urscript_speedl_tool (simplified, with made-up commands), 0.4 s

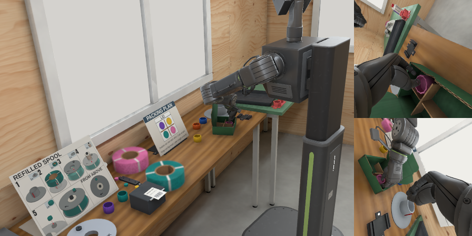R 348 692 1954, -31 91 29, -95 -28 -13, 0, tips 12 34 104, 20 41 105, 5 41 105, -9 34 51, -18 34 46. L 258 828 1909, -25 95 17, -59 -1 -81, 6, tips 13 -26 105, 13 -52 105, 5 -37 61, -8 -34 55, -18 -33 49. Base. Camera 871, -3 38 92, 100 7 0

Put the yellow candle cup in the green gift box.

right: speedl(in_tool([0.000, 0.000, 0.000, 0.00, 0.00, 0.00]), a=5)
right: rq_move(255)
right: set_thumb([0.000, 0.000, 0.000])
right: set_index([0.000, 0.000, 0.000])
right: set_middle([0.000, 0.000, 0.000])
right: set_ring([0.000, 0.000, 0.000])
right: set_little([0.000, 0.000, 0.000])
left: speedl(in_tool([0.008, 0.150, -0.093, -0.01, -0.07, -0.07]), a=5)
left: rq_move(234)
left: set_thumb([0.000, 0.000, 0.000])
left: set_index([0.000, 0.000, 0.000])
left: set_middle([0.000, 0.000, 0.005])
left: set_ring([0.000, 0.000, 0.000])
left: set_little([-0.001, 0.000, 0.002])
set_base([0.000, 0.000, 0.000])
